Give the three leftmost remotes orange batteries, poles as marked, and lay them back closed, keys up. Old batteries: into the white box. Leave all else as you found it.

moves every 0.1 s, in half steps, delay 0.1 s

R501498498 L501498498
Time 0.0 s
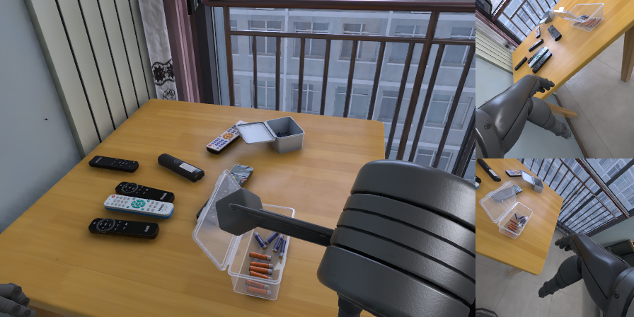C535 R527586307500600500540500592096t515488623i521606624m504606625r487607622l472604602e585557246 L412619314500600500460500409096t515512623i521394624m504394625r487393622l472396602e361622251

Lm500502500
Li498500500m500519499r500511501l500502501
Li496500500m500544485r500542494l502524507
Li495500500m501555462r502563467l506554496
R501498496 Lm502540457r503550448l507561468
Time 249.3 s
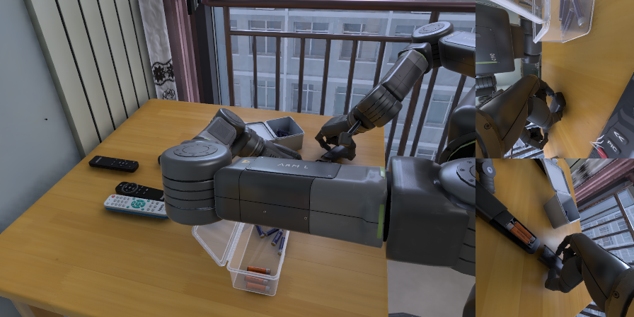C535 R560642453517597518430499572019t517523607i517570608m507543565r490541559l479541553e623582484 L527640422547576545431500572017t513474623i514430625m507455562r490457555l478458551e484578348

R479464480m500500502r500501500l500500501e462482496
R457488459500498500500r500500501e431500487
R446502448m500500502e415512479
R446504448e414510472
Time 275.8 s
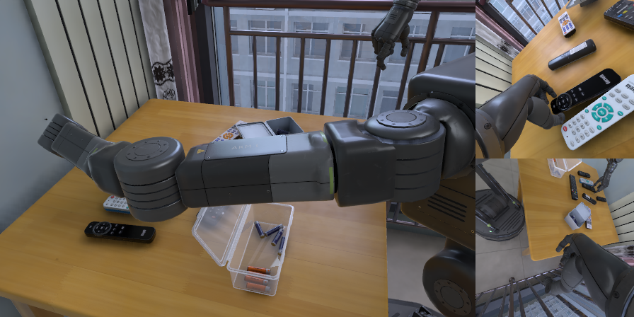C535 R603596496522597514418526449041t515508617i515585618m506543574r490540566l479539559e682554478 L425639425500600500464500407023t515480625i515427626m506457574r490460566l478461559e469578352

Lt500495500i500506500
Lt500499500i500502500
Lt500495499i500505499m500500499r500500499l501500499
Li500506498m500500497r500500497l501500498
Lt501493499i501507499l501500497
Lm500500497r500500497
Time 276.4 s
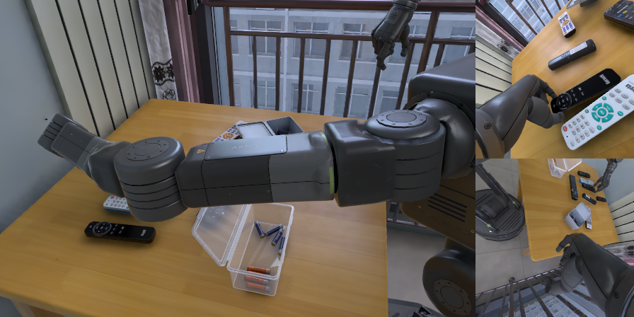C535 R603596496522597514418526449041t515508617i515585618m506543574r490540566l479539559e682554478 L425639425500600500464500407019t515478625i515431625m506457572r490460564l479461558e469578352

Lm500500497r500500497l500500498
Lm500500497r500499498l500499498
hold
L502494501
L502482499499500498500m500499499r500499499l500500499
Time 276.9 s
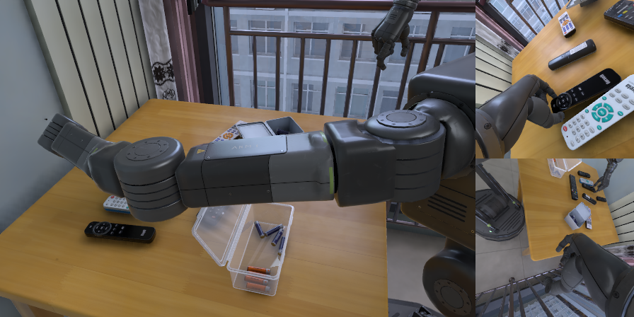C535 R603596496522597514418526449041t515508617i515585618m506543574r490540566l479539559e682554478 L425639425500600500464500407019t515478625i516430626m506457568r490460561l479460555e469578352

L502466499498500493500e501482513
L507448498496500491500
L514436495495500488500
L523428492495500486500
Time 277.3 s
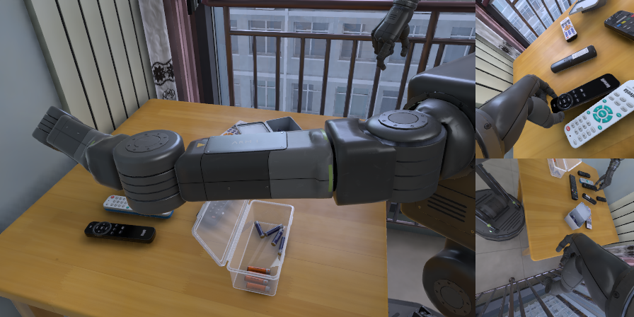C535 R603596496522597514418526449041t515508617i515585618m506543574r490540566l479539559e682554478 L426631424505600498464500407019t515478625i516430626m506456567r490459560l479460554e468574353

L530426488494500484500
L540426484494500484500
L547432482493500481500
L554438477491500479500
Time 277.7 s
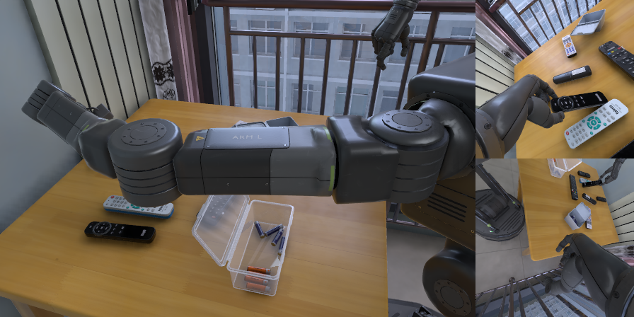C535 R603596496522597514418526449041t515508617i515585618m506543574r490540566l479539559e682554478 L431619422514599495464500407019t515478625i516430626m506456567r490459560l479460554e468571351

L560448477490500476500e501482475
L565458474488500474500e502486471
L565466474489500472500
L558466477490500475500
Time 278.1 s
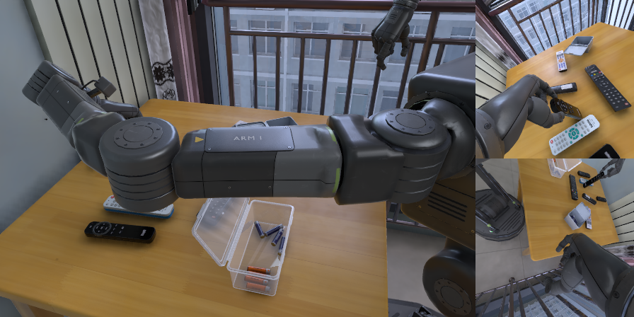C535 R603596496522597514418526449041t515508617i515585618m506543574r490540566l479539559e682554478 L443608417529595488464500407019t515478625i516430626m506456567r490459560l479460554e468567344

L549456480493500479500
L537442485495500486500
L534432489496500491500
L548444482495500488500
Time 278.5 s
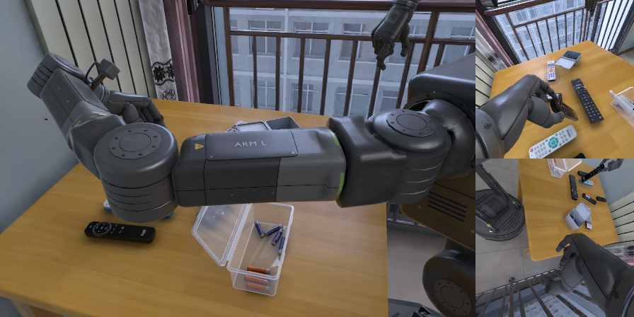C535 R603596496522597514418526449041t515508617i515585618m506543574r490540566l479539559e682554478 L454600413543589483464500407019t515478625i516430626m506456567r490459560l479460554e469566340

L563462474494500484500
L549484478
hold
L504498499499500498500
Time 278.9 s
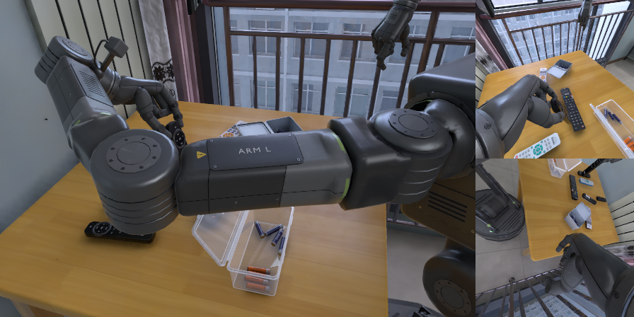C535 R603596495522597514418526449041t515508617i515585618m506543574r490540566l479539559e682554478 L464591409550584480464500407019t515478625i516430626m506456567r490459560l479460554e470566333

hold
hold
L529492529509524513500t501489498i501511497e496486528
L559488558515548527500t501483496i502517495m500500499r500499499l500500499
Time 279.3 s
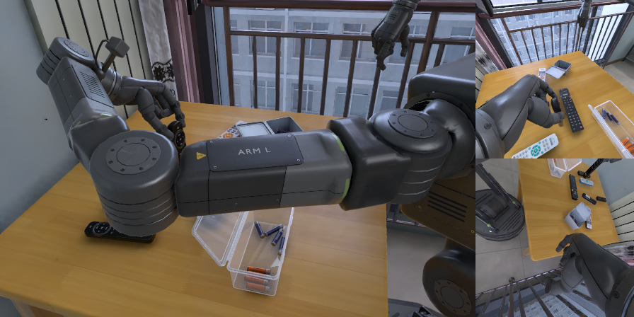C535 R603596496522597514418526449041t515508617i515585618m506543574r490540566l479539559e682554478 L465592409551584480464499407019t515478625i516430626m506456567r490459560l479460554e469566334

L575488574522560535500t501481495i502519494m500500497r500499498l500499498
L575490574525560532500t501480495i502518495r500499497
L572490570527558528500m500499497l500499498
L573490568530558525500t502481495r499499498e504482568
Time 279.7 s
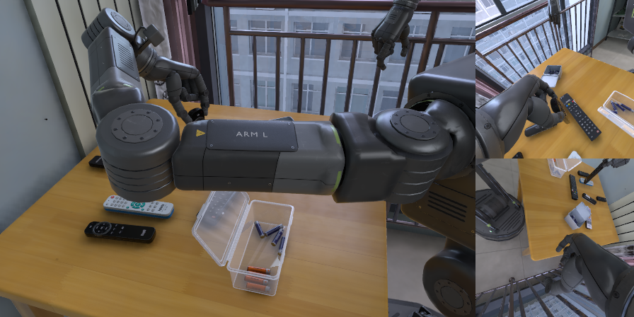C535 R603596496522597514418526449041t515508617i515585618m506543574r490540566l479539559e682554478 L476590423524594478432500427018t515477625i515432625m506456565r490458558l478459552e468562346

L572492563533558522500
L573492559536560518500
L574496556538558514500
L576498550539558511500
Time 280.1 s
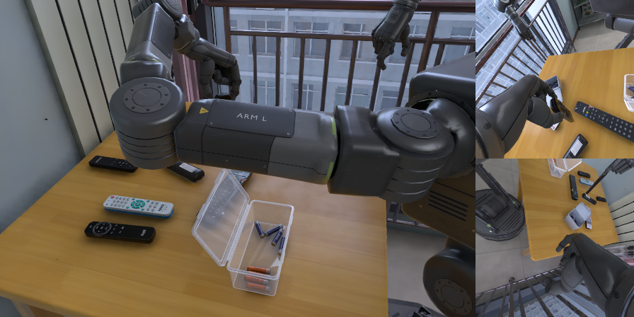C535 R603596496522597514418526449041t515508617i515585618m506543574r490540566l479539559e682554478 L490589437502600495408500461019t515477624i515431626m506455563r490457556l478458551e470560359

L577500544540560505500e508504546
L579502538539560500500
L580504534540558497500
L581506530539558494500
